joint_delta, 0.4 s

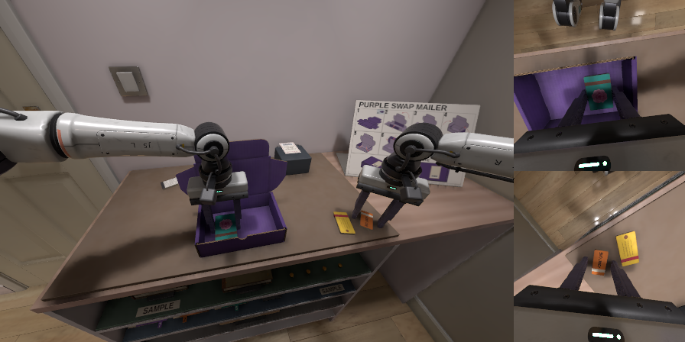R joints 107 55 -110 99 -87 80 -110, 494 -314 27, 9 -5 -100, 46 89 0, 56. L joints 106 27 -108 99 -77 78 -99, 454 99 29, 0 0 -100, -22 98 0, 58. Torso joints 250. Base. Camera 158 3 435, 81 2 -59, 3 -100 0

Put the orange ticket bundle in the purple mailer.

R500500500500500500500473 L500500500500500500500509 B500500500
